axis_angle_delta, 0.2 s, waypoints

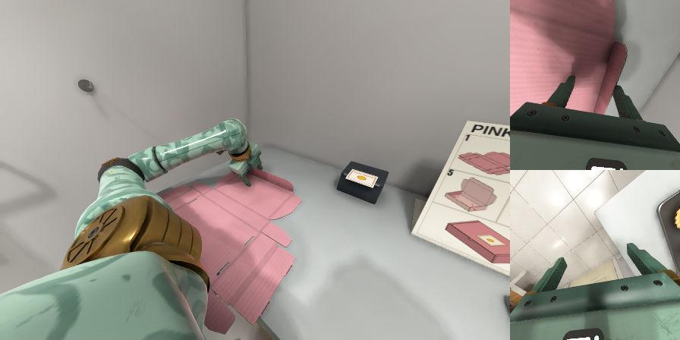R 571 -401 94, 0 0 -100, 0 100 0, 110. L 428 564 32, 43 21 -88, 79 38 48, 69. Base. Head 65 31. Camera 204 80 369, 37 78 -51, 90 -43 0

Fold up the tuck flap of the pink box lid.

right position: 0.1 0.1 0.0; rotation: -0.91 0.41 0.03 0.1
left position: 0.9 0.4 -0.6; rotation: -0.65 0.76 0.00 2.4; gripper: 8.4
base: 0.0 0.0 0.0
